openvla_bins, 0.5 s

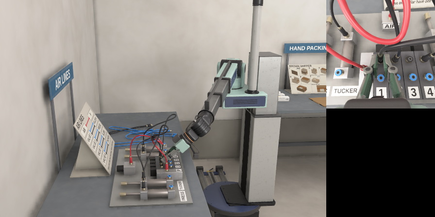R 6 237 1591, -74 66 15, -6 -29 96, 12. Base. Camera 1591, -1 -96 -28

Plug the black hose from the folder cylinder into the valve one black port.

128 132 129 128 128 128 0 128 128 128
